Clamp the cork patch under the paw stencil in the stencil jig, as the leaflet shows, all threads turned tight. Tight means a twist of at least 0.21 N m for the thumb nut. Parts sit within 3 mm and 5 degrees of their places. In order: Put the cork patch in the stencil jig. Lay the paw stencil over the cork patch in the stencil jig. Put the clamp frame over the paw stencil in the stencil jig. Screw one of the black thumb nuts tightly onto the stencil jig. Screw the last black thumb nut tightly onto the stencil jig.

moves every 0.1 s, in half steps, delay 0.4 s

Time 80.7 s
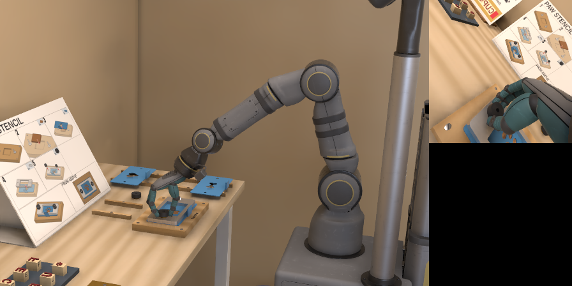C516 R472662652501600499401501515019t512523604i521555605m505555605e563572640

R497500503504602498500
R497498503504612498500
R499498502503620500500
R500498503503622500500
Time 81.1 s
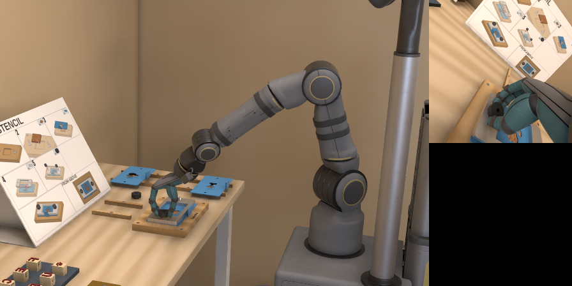C516 R472662652500600498416501555019t512523604i521555605m505555605e561573632

R500500503501624498500t506527489i497485495
R500500503500624497500
R499500502500624497500
R499500502501622498500
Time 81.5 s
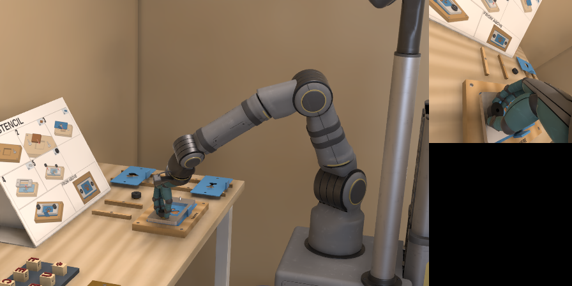C516 R472662652499600499471501596019t512523604i521555605m505555605e551580621

R499500502500622497500
R500500500498620499500
R500500500498608499500
R502500501498592499500
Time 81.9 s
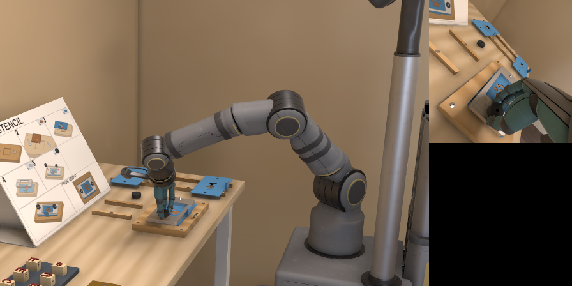C516 R472662652498600500547501588019t513523604i521555605m505555605e535593617

R500500503500570497500
R500500503497550497500
R500500503498528499500
R502500501498512499500
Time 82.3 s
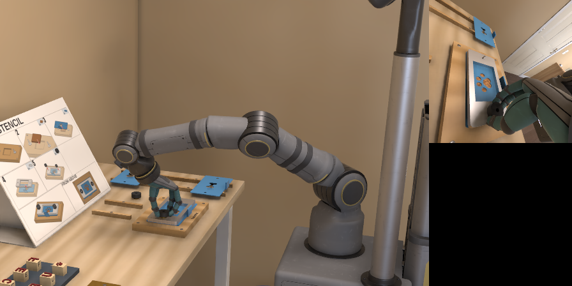C516 R472662652498600501593501536019t513523604i521555605m505555605e524604624

hold
hold
Rt504522492i497487496m500490496
Rt501509498i499495499m500496499
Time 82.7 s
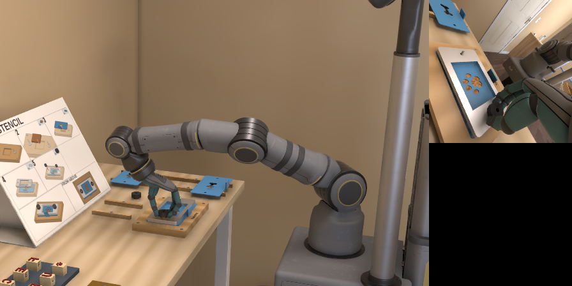C516 R472662652499600501600501507019t513523604i521555605m505555605e522606628

Rt500499500i500501500m500501500
Rt500499500
Rt500499500i500502500m500502500
Rt500499500i500502500m500502500
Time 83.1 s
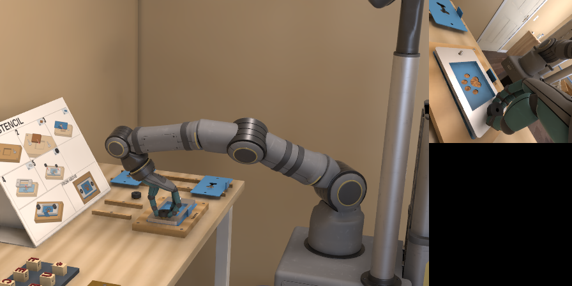C516 R472662652500600501600500507021t513521605i521556606m506555605e522607628

Rt500496500i500505500m500505500
Rt500492500i500507500m500508500
Rt500494500i499506500m500506500
Rt500497500
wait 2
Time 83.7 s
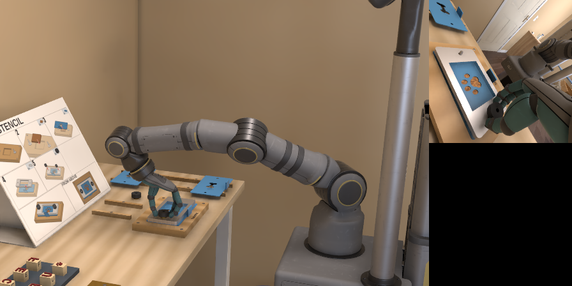C516 R472662652500600501600500507031t513517605i521561606m505561605e522607628

R500498503500498500500t500501500
R500490503500486500500
R500484503500468500500
R502480501500446500500
R502482501500424500500
R502488501500400500500
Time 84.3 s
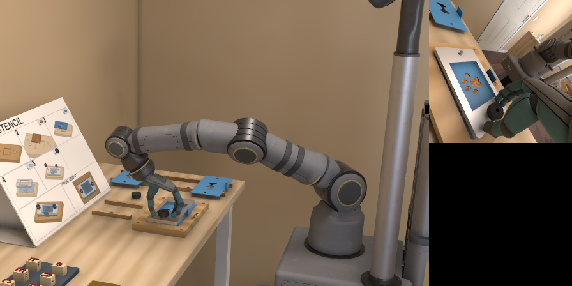C516 R472662652500600501600500508037t513514605i520564606m506564605e522606628

R500492503500382500500
R500496503500372500500
R500498503500368500500
R499500502500366500500
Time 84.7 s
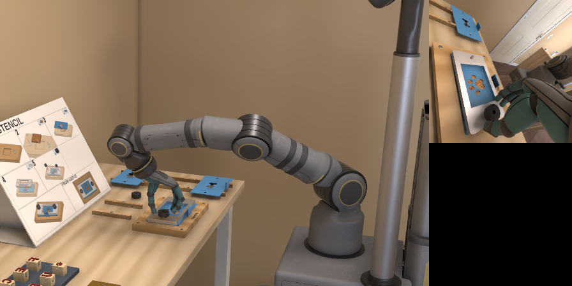C516 R472659652499600500590500543037t513515605i520564606m506564605e527600621

R499500502500366500500
R499500502500366500500
R500500500500368500500
R500500500499368502500
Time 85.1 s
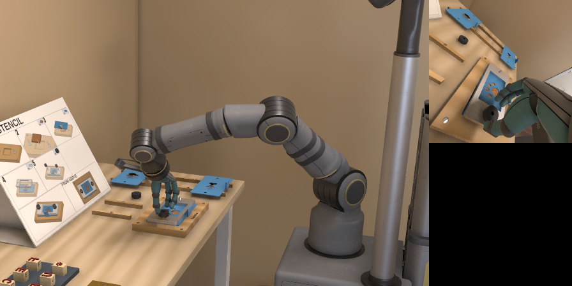C516 R472659652499600499532501595037t513515605i520564606m506564605e543586618

R500500500499370502500
R500500500499388502500
R499498502499412502500
R497498503499430502500
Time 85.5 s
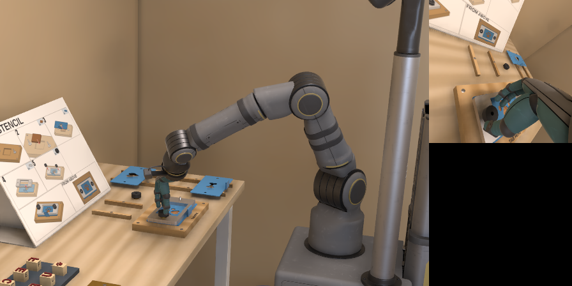C516 R472659652501600499450501587037t513515605i520564606m506564605e558575628

R497498503500436500500e504498535
R499498504500434500500
R497498503500432500500
R499498502499430502500e487506534
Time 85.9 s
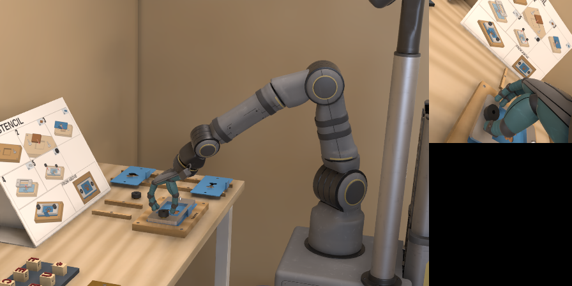C516 R472659652501600499407501537037t513515605i520564606m506564605e564572637

R497500500499428502500
R499498502499410502500
R497498500499388502500
R498498499499372502500
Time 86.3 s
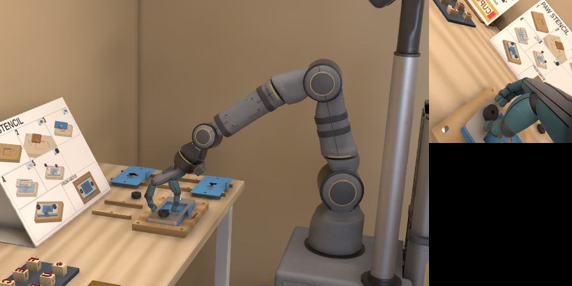C516 R472659652501600500400501502037t513515605i520564606m506564605e564572641

R499500502500366500500
R502500501500366500500
R502502501500366500500
R502502501498366499500
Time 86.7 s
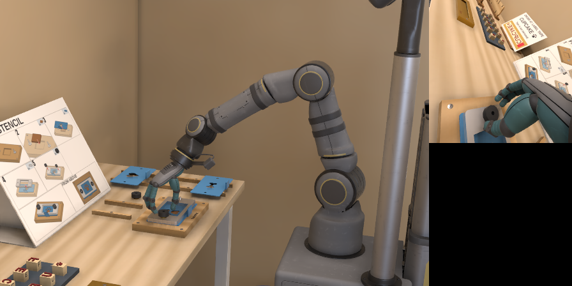C516 R472659652501600500413501450037t513515605i520564606m506564605e559574648

R502502501500368497500
R502500501501368498500
R503502500500370500500
R501508498500378500500
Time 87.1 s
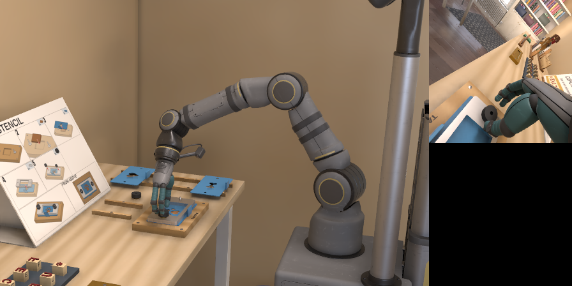C516 R472659652500600501490501400037t513515605i520564606m506564605e540587660

R502514501500392500500
R500516500500414500500
R502512501500438500500
R500508500501464498500
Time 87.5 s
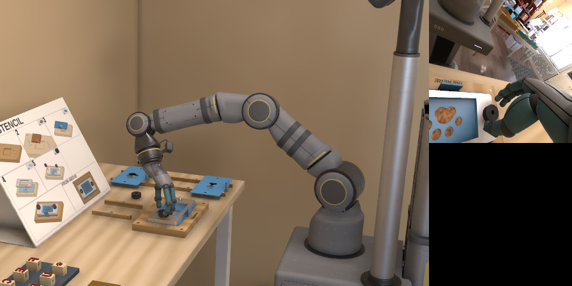C516 R472659652500600500567500426037t513515605i520564606m506564605e527601658

hold
R500500500
hold
hold
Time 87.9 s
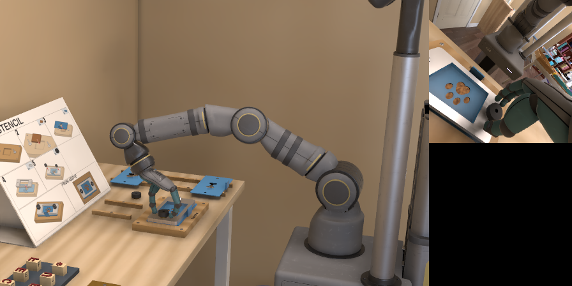C516 R472662652500600500595500469037t513515605i520564606m506564605e523605654

Rt500505500i500494500m500495500
hold
Rt500505500i500494500m500495500
Rt500505500i500494500m500495500
Rt500505500i500494500m500495500
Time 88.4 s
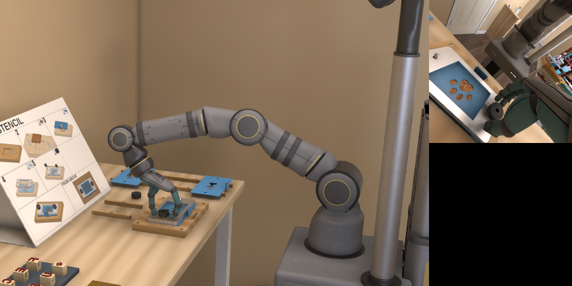C516 R472662652500600501596500472037t513515605i520564606m506564605e523605653

Rt499500500i500494500m500495500
Rt500504499i499497499m500499499
Rt501515495i499492497m500494497
Rt502526491i498488495m499490495
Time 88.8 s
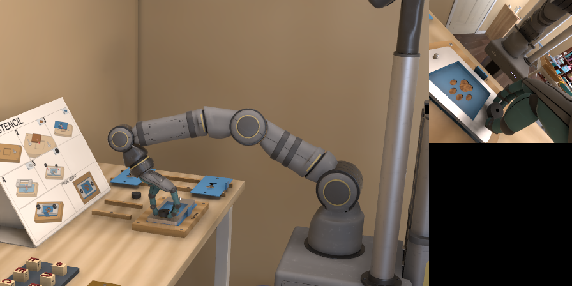C516 R472662652500600501596500472026t513520605i520558606m505558605e523605653

Rt503529489i498485495m499488495
R502498501499510502500
R502498501499528502500
R500498500500556500500i497485495
R500498500500586500500
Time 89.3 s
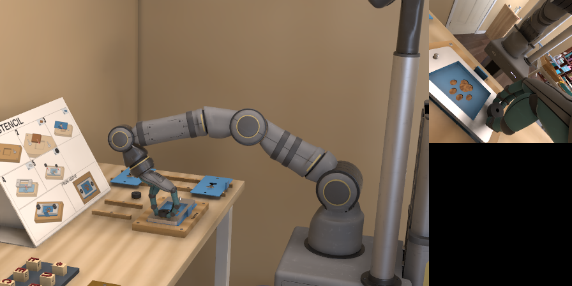C516 R472662652500600501596500472020t513522604i521555605m505555604e523605653

R500498500500608500500
R500498500500618500500
R500498500500620500500
R500498500500622500500
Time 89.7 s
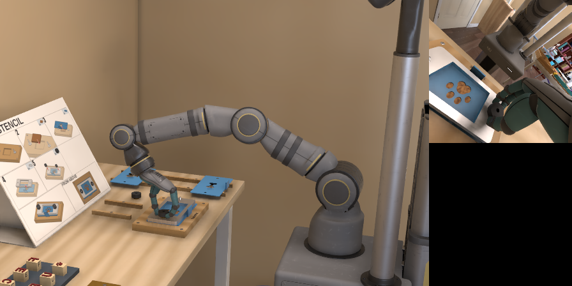C516 R472662652500600501587500451019t512523604i521555605m505555604e525603657

R500498500500622500500
R500498500500622500500
R499498502499622502500
R499498502499622502500
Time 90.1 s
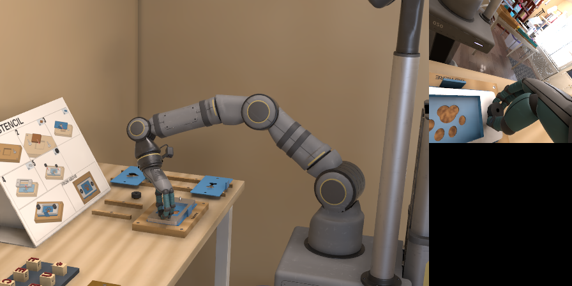C516 R472662652501600501532501405020t512523604i520555605m505555604e536592662

R499500502500622500500
R499500502501620498500
R499500502502614501500
R499500502502602501500
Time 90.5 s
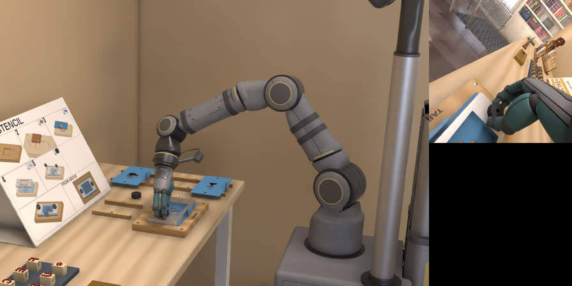C516 R472662652501600500456500410019t512522604i520554605m505555604e550580657

R500500503502592501500
R500500503500582500500e518490452
R500500503500572500500
R499500502500566500500
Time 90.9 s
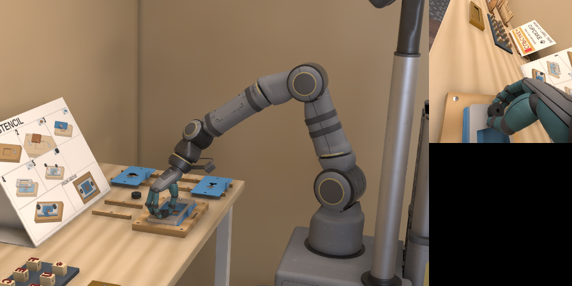C516 R472662652501600500407501463019t512522604i520554605m505555604e560574647

R499500502500562500500
R500500500500568500500
R500500503500578500500
R500498503500588500500e479514442
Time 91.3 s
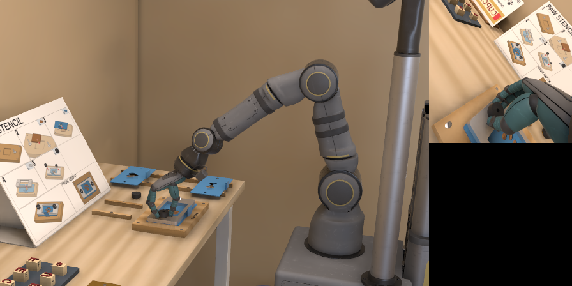C516 R472662652501600500401501512019t512523604i520555605m505555604e563572639

R500498503502600501500
R500498503503612500500
R500498503503620500500
R500500503500622500500
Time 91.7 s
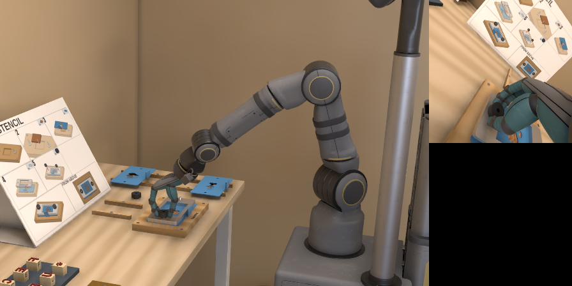C516 R472662652500600498416501554019t512523604i520555605m505555604e561573632

R500500503500622500500
R500500503500622500500
R502500501500622500500
R502500501499622502500
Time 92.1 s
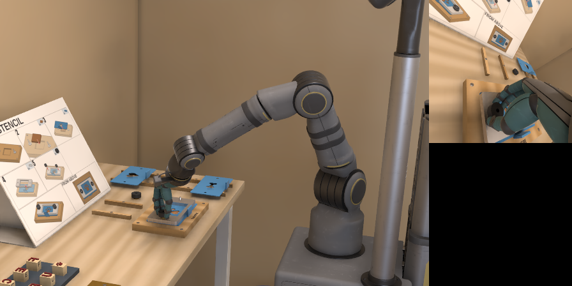C516 R472662652500600500461500592019t512523604i520555605m505555604e554578621

R502500501497622500500t505527489i497485494m500489496
R502500501497622500500
R502500501497610500500
R502500501497594500500
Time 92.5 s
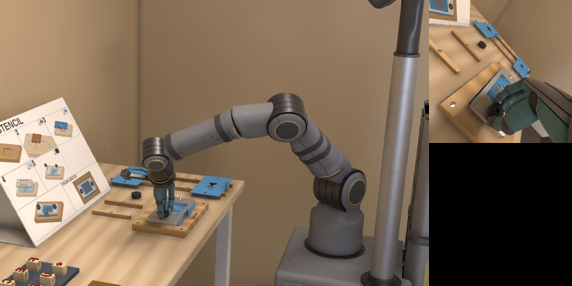C516 R472662652499600501545500589019t512523604i520555605m505555604e535594615

R502498501497570500500
R502498501498552499500
R502498501498530499500
hold
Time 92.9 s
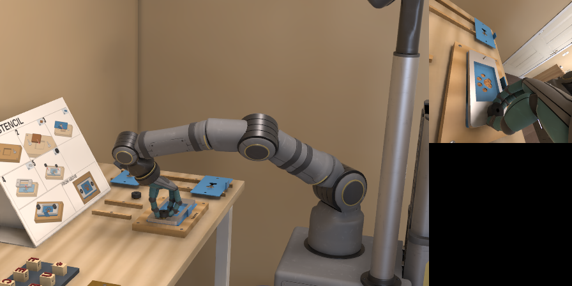C516 R472662652499600501593500537020t513523604i520555605m505555605e524605623

hold
hold
Rt502517495i499490497m500494498
Rt500503500i500498500m500499500
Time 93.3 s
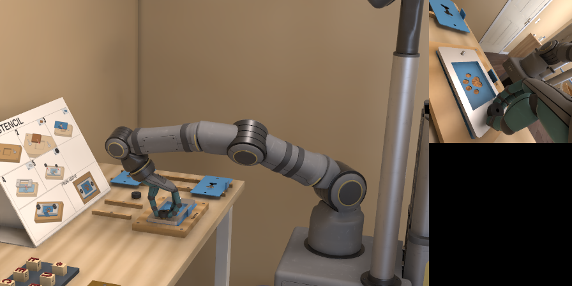C516 R472662652500600501600500507020t513523604i520555605m505554605e521607627

Rt500499500i500501500m500501500
Rt500499500i499502500m500502500
Rt500499500i499502500m500502500
Rt500498500i500503500m500503500
Rt500493499i500507500m500507500
hold
Rt500496500
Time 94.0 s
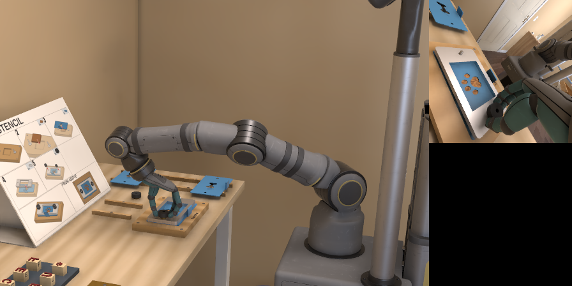C516 R472662652500600500600500507025t513519605i519557606m505557605e521607627

Rt500499500
R499496502500494500500
R499488502500480500500t500501500m501501500
R502482501500460500500
R502480501500436500500
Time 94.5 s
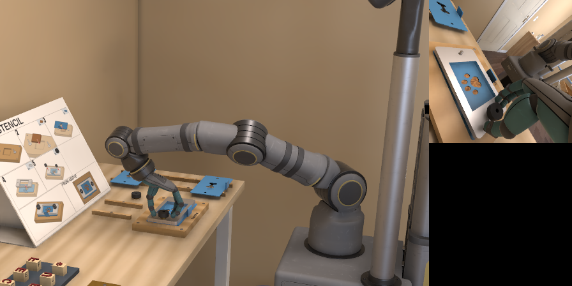C516 R472662652500600500600500507037t513513604i520564606m505563605e521607627

R502484501500414503500
R500490503502392501500
R500494503500376500500
R500498503501368498500
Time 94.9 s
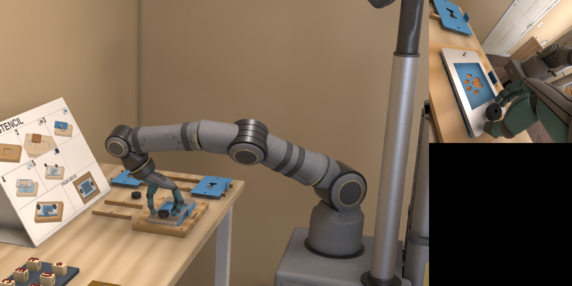C516 R472660652500600500597500523037t513514604i520564606m506564605e524604624

R500498503500366500500
R500500503502366501500
R499500502500366500500
R500500500500366500500
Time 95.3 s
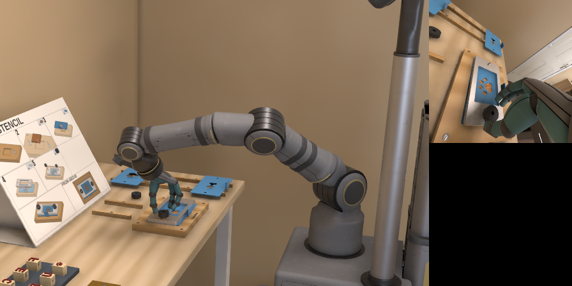C516 R472659652499600500561501579037t513514604i520564606m506564605e536592616

R500500500500368500500
R500500500499370502500
R498500499499378502500
R497500500499398502500
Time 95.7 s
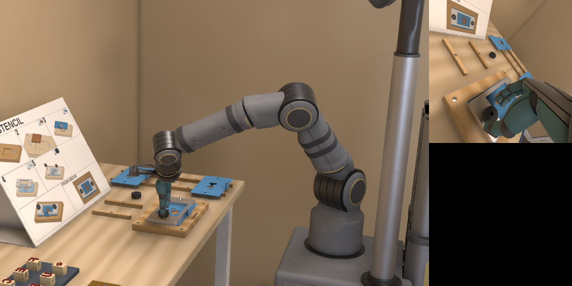C516 R472659653500600500492500600037t513514604i520564606m506564605e549581618

R497498503499420502500
R497498503500434500500
R500498503500436500500
R499498502500434500500e497500534
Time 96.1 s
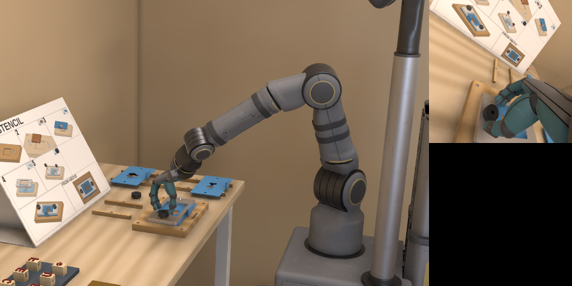C516 R472659652501600499416501554037t513514604i520564606m506564605e563572634

R499498502500432500500
R497498503499428502500e484506539
R497498500499420502500
R497498500499402502500
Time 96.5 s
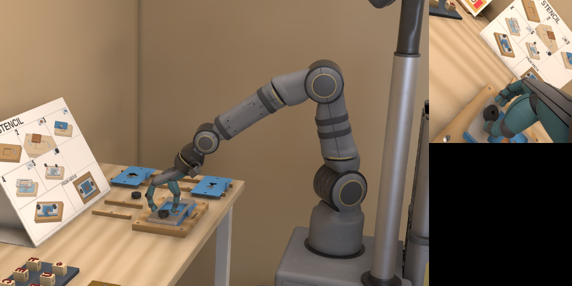C516 R472659652501600499401501514037t513514604i520564606m506564605e564572640

R498498499500382500500
R500500500500368500500
R500500503498366499500
R502502501498366499500
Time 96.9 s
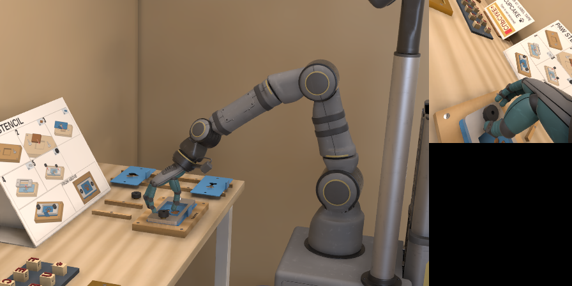C516 R472659652501600500405501469037t513514604i520564606m506564605e560574646

R502502501498366499500
R503502500500366500500
R502504501500370500500
R502510501500382500500
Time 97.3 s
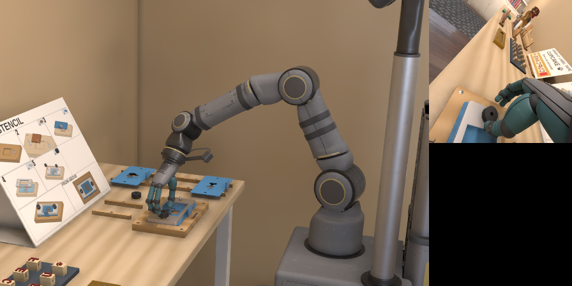C516 R472659652501600501458501409037t513514604i520564606m506564605e546582656

R502516501498398499500
R500516500500422500500
R500512500501446498500
R500506500501472498500
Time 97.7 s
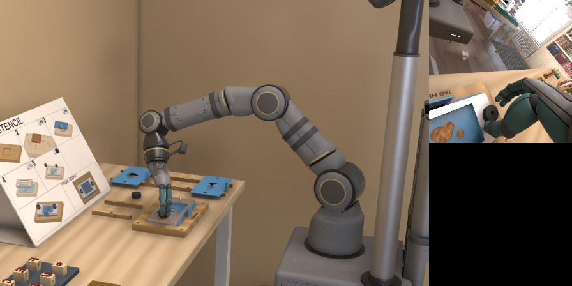C516 R472659652500600501539501408037t513514604i520564606m506564605e532595659

hold
R502500501500498500500
hold
hold
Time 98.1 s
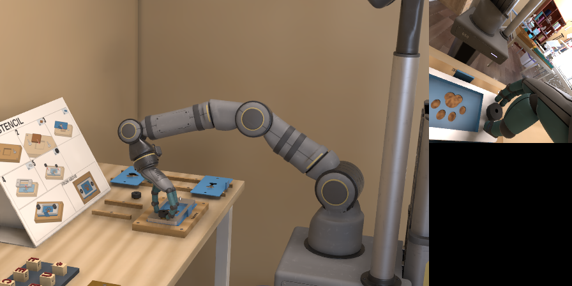C516 R472662652500600501576500436037t513514604i520564606m506564605e526602657

Rt500504500i500496500m500496500
Rt500505500i500495500m500495500
Ri500494500
Rt500504500i500494500m500495500
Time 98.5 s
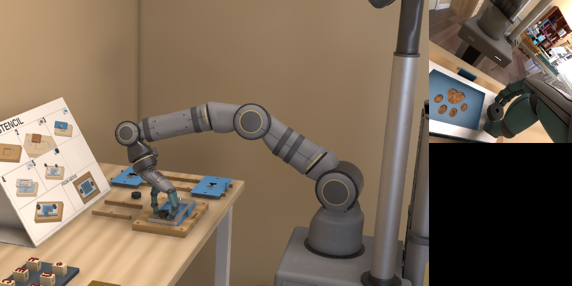C516 R472662652500600501578500437037t513514604i520564606m506564605e526602657

Rt500504500i500494500m500495500
Ri500494500m500495500
Rt500499500i500499500m500495500
Rt500502500i500497499m500499500
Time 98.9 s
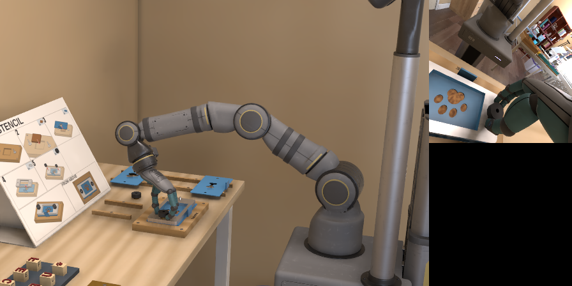C516 R472662652500600501578500437028t513519604i520559606m506560605e526602657

Rt501513497i499492498m499495498
Rt502522493i499488496m499492496
R500500500500504500500
R500498500500514500500t502521493i498487496m500491496
R500498500500530500500
R500498500499548502500t502521493m500490496
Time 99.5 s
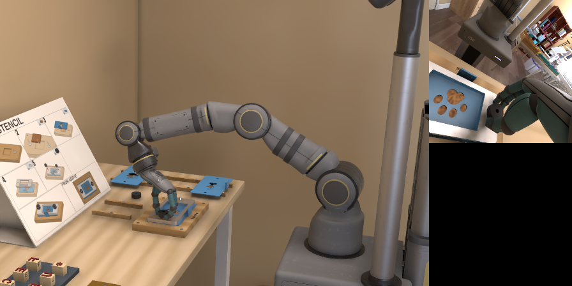C516 R472662652500600501578500437021t513521604i520555606m505555605e526602657

R500498500499566502500
R500498500500584500500t503522493
R499498502500600500500
R499498502500610500500
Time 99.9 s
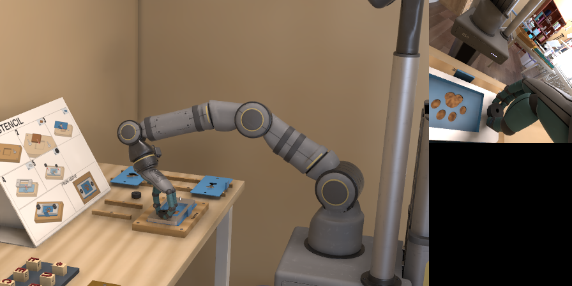C516 R472662652501600501567500426020t512522604i520554606m506554605e528600658

R499498502500616500500
R499498502500618500500
R499498502500620500500t503523492i498487496
R499498502502620501500t503526491i497486495m499489496
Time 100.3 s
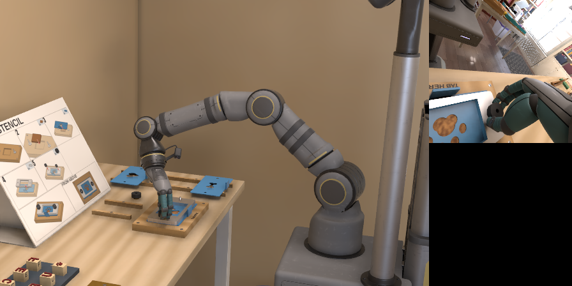C516 R472662652501600501514501401020t513522604i520554606m506554605e537591660

R500498503502620501500t504528489i497485494m499488495
R502500501502618501500
R500500503500614500500
R500500503500602500500
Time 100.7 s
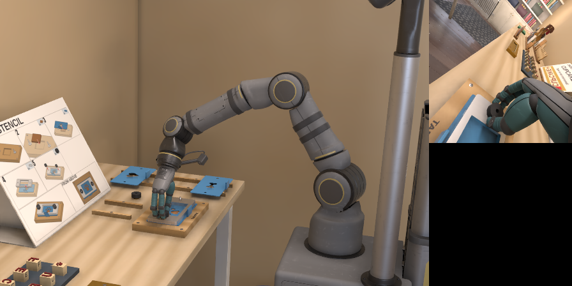C516 R472662652501600500450501413020t513521604i521554606m506554605e547582657

R502500501500588500500
R502500501502576501500
R502500501502566501500e508496457
R500500500500560500500
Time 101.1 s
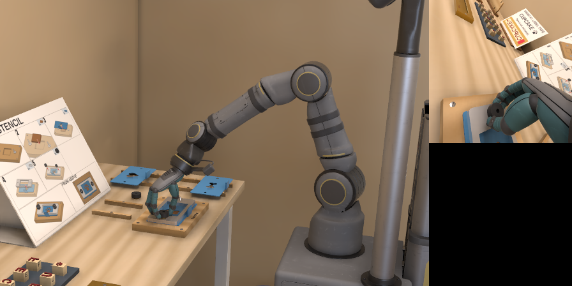C516 R472663652501600499405501469020t513522604i520554605m505554605e559574648

R500500500501562498500
R500500503501568498500
R499498504504572498500
R500498506504576498500
